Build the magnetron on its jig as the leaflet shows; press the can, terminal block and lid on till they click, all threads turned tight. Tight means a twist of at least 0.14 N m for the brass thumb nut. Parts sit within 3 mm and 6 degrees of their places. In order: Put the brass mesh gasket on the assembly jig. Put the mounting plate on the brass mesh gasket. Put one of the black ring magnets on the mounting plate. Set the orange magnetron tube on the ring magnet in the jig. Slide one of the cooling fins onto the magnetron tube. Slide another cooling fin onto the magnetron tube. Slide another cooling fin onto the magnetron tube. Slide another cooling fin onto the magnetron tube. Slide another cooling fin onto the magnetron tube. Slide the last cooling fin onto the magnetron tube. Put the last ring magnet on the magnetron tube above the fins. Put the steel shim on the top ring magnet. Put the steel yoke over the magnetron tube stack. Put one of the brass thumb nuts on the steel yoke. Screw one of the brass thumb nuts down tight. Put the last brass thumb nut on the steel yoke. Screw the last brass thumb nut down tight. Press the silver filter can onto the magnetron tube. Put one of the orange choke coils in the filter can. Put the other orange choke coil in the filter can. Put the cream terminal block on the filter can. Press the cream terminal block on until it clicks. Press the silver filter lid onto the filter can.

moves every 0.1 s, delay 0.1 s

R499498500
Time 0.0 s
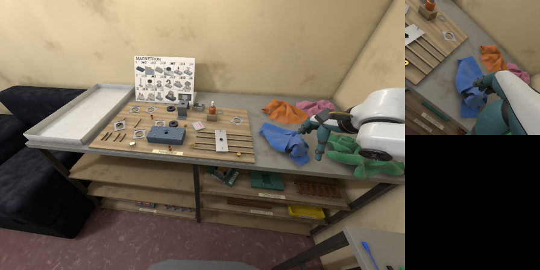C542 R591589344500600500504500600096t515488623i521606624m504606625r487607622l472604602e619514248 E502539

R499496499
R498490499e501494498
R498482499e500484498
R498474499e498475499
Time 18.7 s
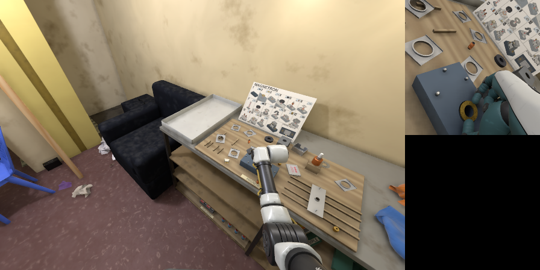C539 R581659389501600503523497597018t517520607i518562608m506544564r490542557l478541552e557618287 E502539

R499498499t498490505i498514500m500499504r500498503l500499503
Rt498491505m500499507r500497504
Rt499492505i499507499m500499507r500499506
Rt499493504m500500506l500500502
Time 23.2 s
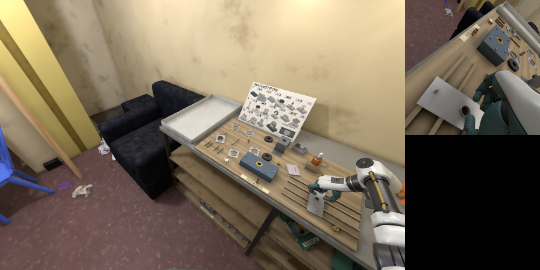C539 R633664343500600500419500559013t517527607i517567608m506543574r490540566l478539560e606601270 E502539

R498511499
R498505499
hold
hold
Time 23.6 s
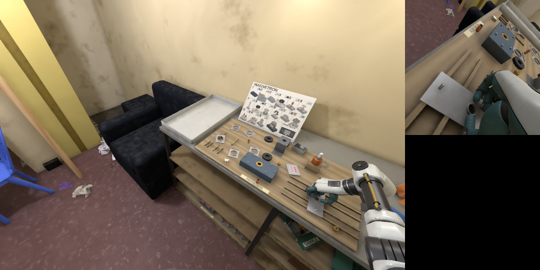C539 R633667343500600500419500558013t517527607i518566607m506543574r490540566l478539560e605601272 E502539

Rt500505500i500495501
hold
hold
Rt501498499i501495500
Rt501500499i501498499
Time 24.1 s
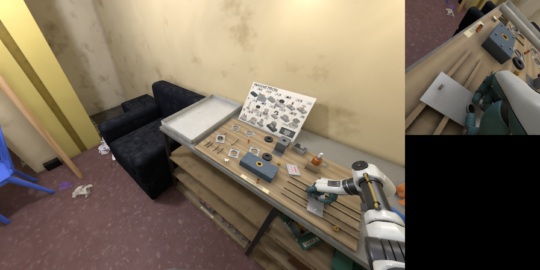C539 R633667343500600500419500558008t517530607i518563608m506543574r490540566l478539560e605601272 E502539

Rt501502498i501497498m500500497r500500497l501500498
Rt500504498
R499496499t500505498i500497499m500500497r500500497l501500497
R499492499t500503499i500496499m500500497r500500497l500500497
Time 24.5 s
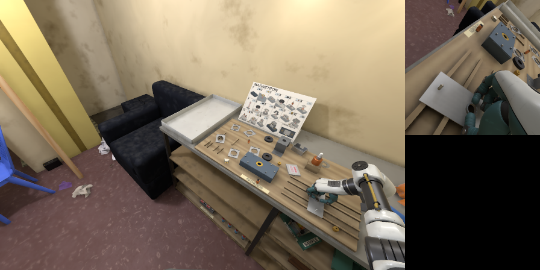C539 R633667343500600500419500558007t518531606i518562607m506543572r490540564l479539558e605601272 E502539

R498485499500501500500t500503499i500495498m500500497r500500497
R496480501500503500500t500504499i501494498m500500497r500500497l500500498
R490481506500508500500t500505498i501493497m500500497r500500497l501501498
R483484512500514500500
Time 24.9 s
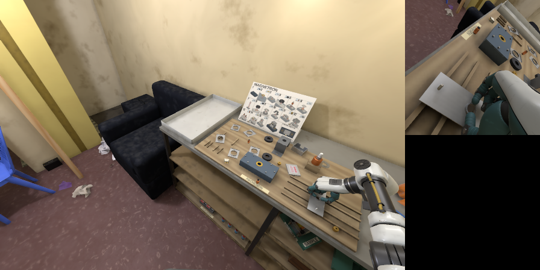C539 R632662344500600500420500561007t518531607i518561608m506543568r490540560l479539555e607602267 E502539

R477488516500519500500t500506497m500500497r500501497l500501498
R475490518501521500500
R474492519501521500500
R475492520501521500500m500501498r499501499l500501498
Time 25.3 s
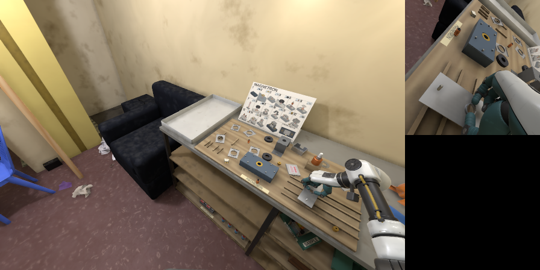C539 R624658350500600500438500579007t518531607i518561608m506543565r491541558l479541553e605607261 E502539

R476491520500521500500
R475491519500521500500
R475492519500522500500m500501499r500501499
R475492519500522500500
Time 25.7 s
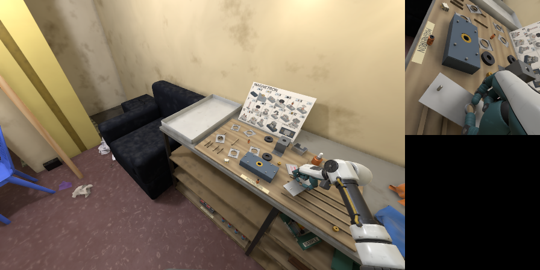C539 R614656358500600500463500593007t518531607i518561608m506544564r490542557l478541551e598614262 E502539

R475491519500521500500
R475491519500521500500
R475491520500521499500
R475491520500521499500
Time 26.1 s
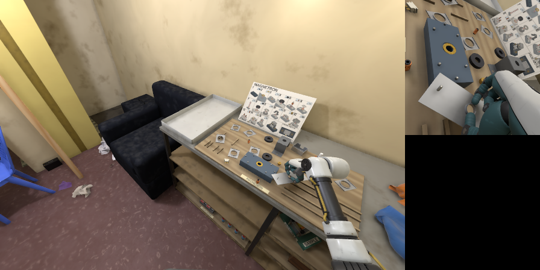C539 R605653366499600500492500600007t518531607i518561608m506545563r490542556l478542551e585620268 E502539

R475492519500521499500
R475492519500522500500
R476491519500521500500
R476491518500521499500
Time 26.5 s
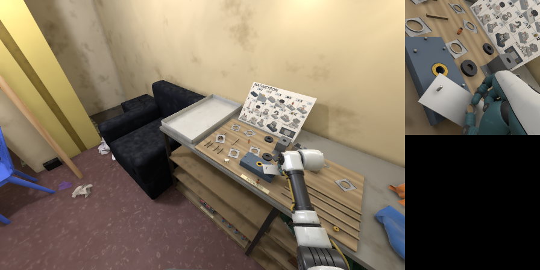C539 R596651374499600500522501598007t517531607i518561608m506545563r490542556l478542551e570622277 E502539

R476491518500521499500
R475491519500521499500
R476492519500521499500
R478494517500520499500
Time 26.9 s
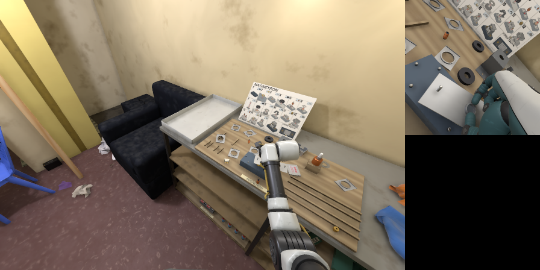C539 R587648382500600500549501587007t517531607i518561608m506545563r490542556l478542551e555618286 E502539

R482501514501516500500
R485510510501512500500
R491516505500507500500
R496515501
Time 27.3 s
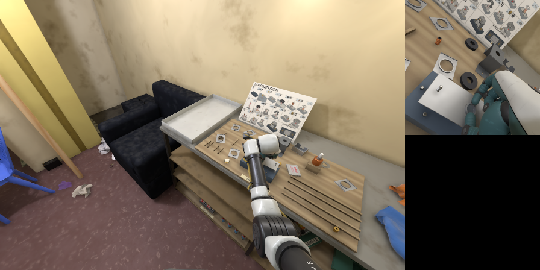C539 R580651388500600500566500575007t517531607i518561608m506545563r490542556l478542551e549615291 E502539

R500508499
hold
R499498499
hold
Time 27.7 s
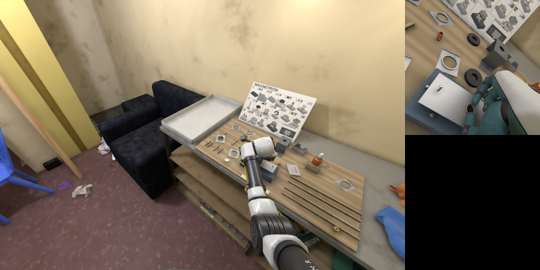C539 R580654388500600500566500575007t517531607i518561608m506545563r490542556l478542551e549615291 E502539

hold
R499498499
R500498499500501500500
hold
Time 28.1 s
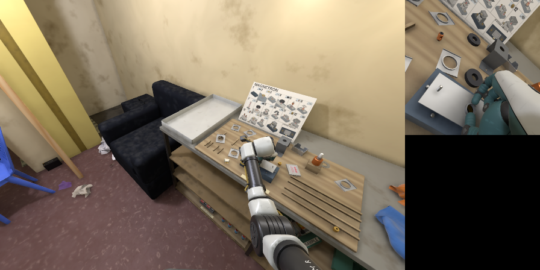C539 R580655388500600500566500575007t517531607i518561608m506545563r490542556l478542551e549615291 E502539

R500498499499501500500
R499498499499501500500
R499498499
R499500499500501500500
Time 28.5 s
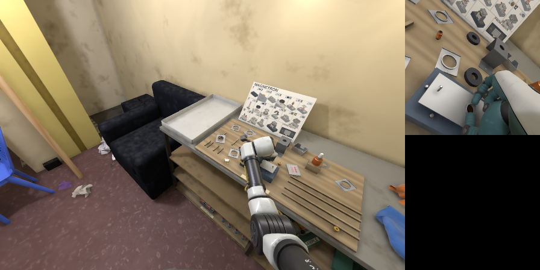C539 R580655388500600499568501574007t517531607i518561608m506545563r490542556l478542551e549615291 E502539

R499502499
R499503499
R499503499
R499502499
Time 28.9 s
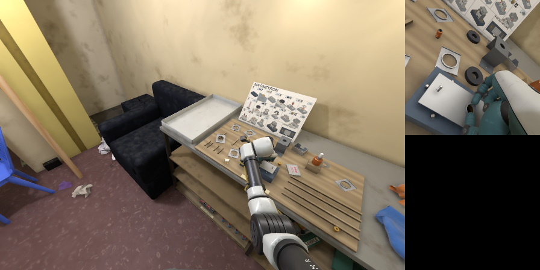C539 R580656388499600498568501573007t517531607i518561608m506545563r490542556l478542551e549615291 E502539

hold
hold
R498499500
R498498499
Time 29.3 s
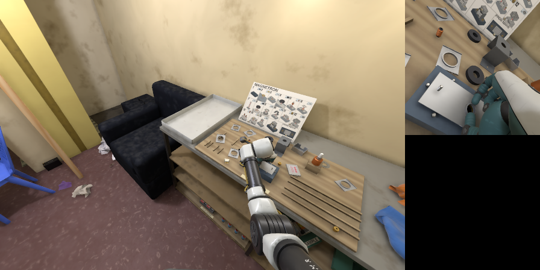C539 R580657388499600498568502573007t517531607i518561608m506545563r490542556l478542551e549615292 E502539

R499498498
hold
R501498498
R501498500
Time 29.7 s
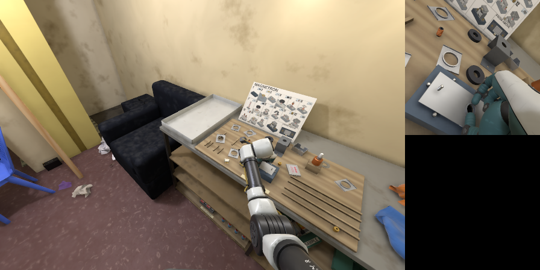C539 R580658388499600499568501573007t517531607i518561608m506545563r490542556l478542551e549615291 E502539

R500498501
R499498500
R498499500
R499500499
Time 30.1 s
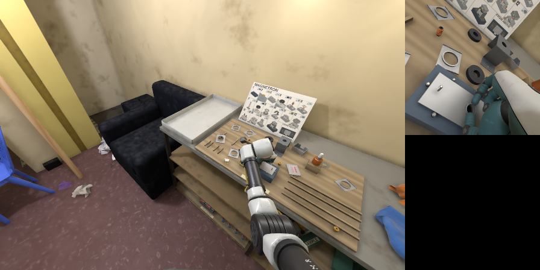C539 R580658388499600498568501573007t517531607i518561608m506545563r490542556l478542551e549615292 E502539

R499500499
R499499499
R499499499
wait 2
Rt500503499i501497499
Rt500500501i500499500
Rt500498500i500502500
Rt500495501i499505500
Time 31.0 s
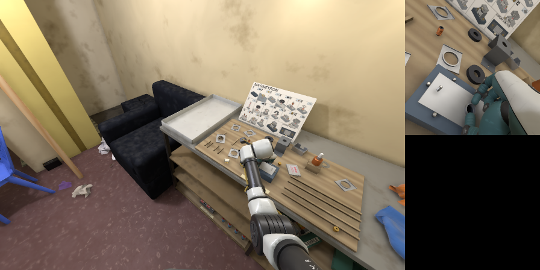C539 R580658388499600499568501573008t517530608i518561608m506545563r490542556l478542551e549615292 E502539

Rt500494500i499508500m500499503r500499502l500499501
Rt499497499i499505500m500499507r500497503l501497503
R499498499t500499499m500498507r500499506l500498505
Rt500501499m500499507r500499504
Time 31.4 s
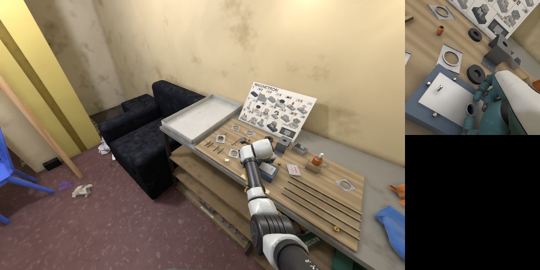C539 R580659388499600498568501573015t517525607i517568608m506544569r490540559l479539554e549615291 E502539

R499497499m500500505r500500503l500500502
R499495499r500500502l501500502
R499490499r500500502
R499485499m500500501r500500502
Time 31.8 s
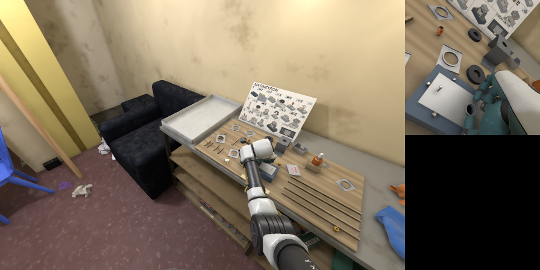C539 R580657388500600498568501573015t517526607i517568608m506544574r490540563l479539557e549615291 E502539

R503481499500499500500r500500502l500500502
R511479498500497500500r500500502
R516481498500497500500r500500502l500500502
R515485498500497500500
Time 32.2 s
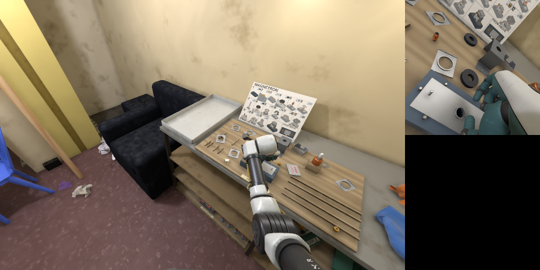C539 R584651387499600499566501575014t517526606i517568608m506543574r490540565l478539559e552614292 E502539

R510491498
hold
hold
hold
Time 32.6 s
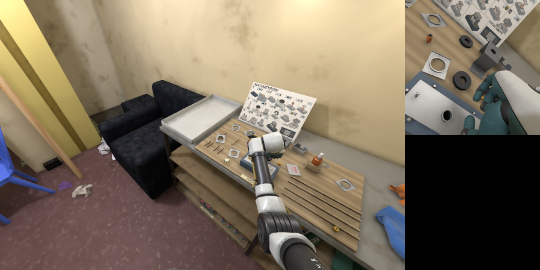C539 R587649387499600498565502576014t517526606i517568608m506543574r490540566l479539559e553614292 E502539

B502500500
R499498499 B506501500
B513502500
B520504500
R498499502500499499500 B527505500
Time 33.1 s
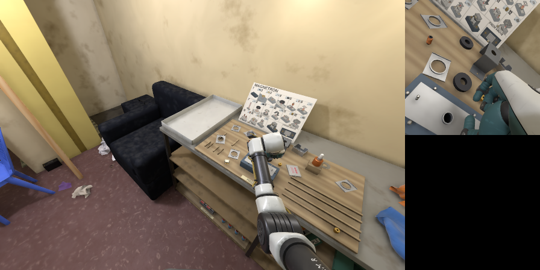C539 R587648388499600499565501576014t517526606i517568608m506543574r490540566l479539559e553614295 E502539

B533506500
R499500502500500500500 B538507500
B542508500
B544508501
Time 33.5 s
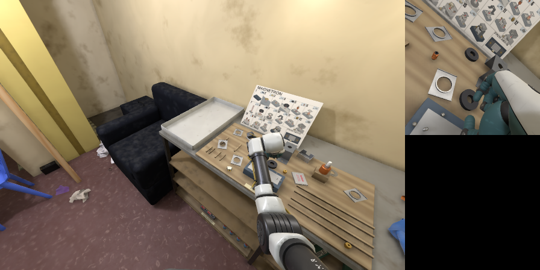C539 R587649387500600499565501576014t517526606i517568608m506543574r490540566l479539559e553614295 E502539

B546508501
B545508500
B545508500
B544508500
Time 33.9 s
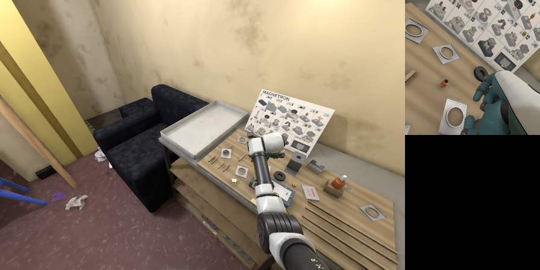C539 R587649387500600499565501576014t517526606i517568608m506543574r490540566l479539559e553614294 E502539

B541508500
B537507500
B532506500
B526505500
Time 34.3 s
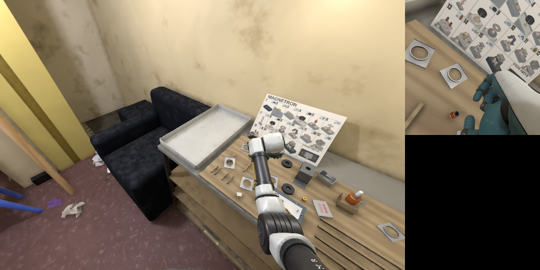C539 R587649387500600499565501576014t517526606i517568608m506543574r490540566l479539559e554614292 E502539

B520504500
B513502500
B506501500
hold
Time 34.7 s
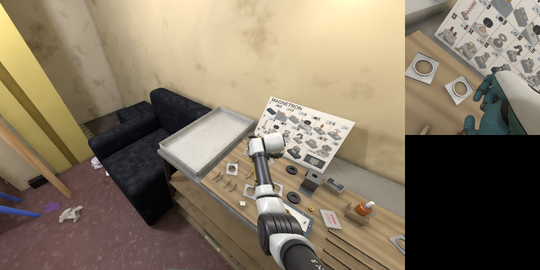C539 R587649386500600499565501576014t517526606i517568608m506543574r490540566l479539559e554615290 E502539

hold
hold
hold
hold
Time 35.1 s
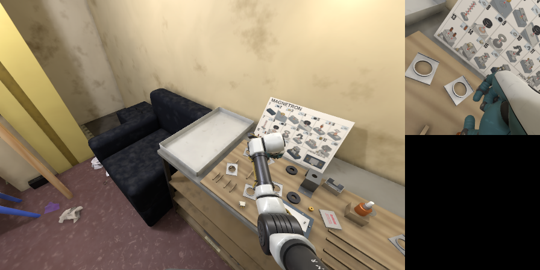C539 R587649387500600499565501576014t517526606i517568608m506543574r490540566l479539559e554614292 E502539

hold
hold
hold
hold
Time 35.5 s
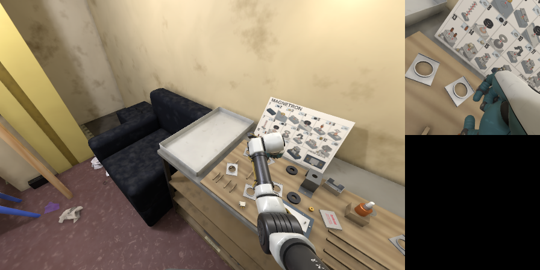C539 R587649387500600499565501576014t517526606i517568608m506543574r490540566l479539559e554614292 E502539

hold
E499500
E486504
E459513
E424525
E395534
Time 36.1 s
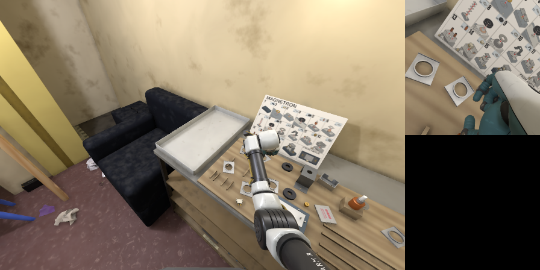C541 R572648395500600499558501582014t517526606i517568608m506543574r490540566l479539559e548614296 E497541

E379539
E382538
E403531
E437520
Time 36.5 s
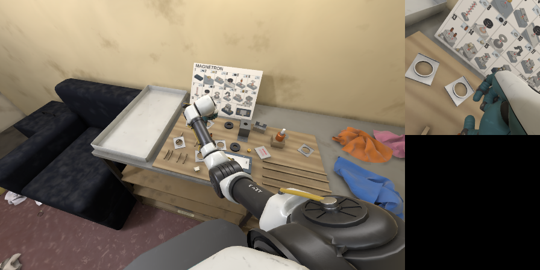C550 R489646410500600499512501599014t517526606i517568608m506543574r490540566l479539559e513611312 E469550

hold
hold
hold
hold
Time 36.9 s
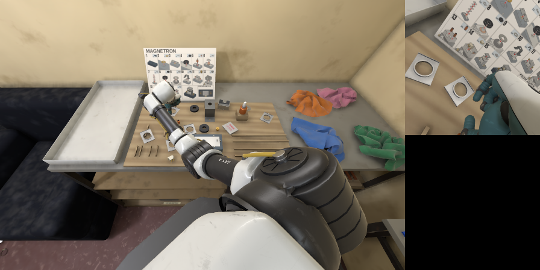C553 R461645406501600499496501600014t517526606i517568608m506543574r490540566l479539559e501611314 E459553

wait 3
Rt500498503i500503504m500500503
Rt501489513i500514514m499504521
Rt500475517i501528516m498519540
Rt498467513i506530511m499550545
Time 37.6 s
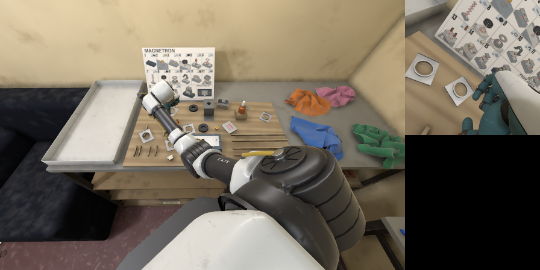C553 R461645406501600499496501600034t518516619i517582622m505546595r490540566l479539559e501611314 E459553

Rt498473505i505522503m500552531
Rt498486500i506510500m502544512
Rt499494499i503504499m502522501
Rm501510499
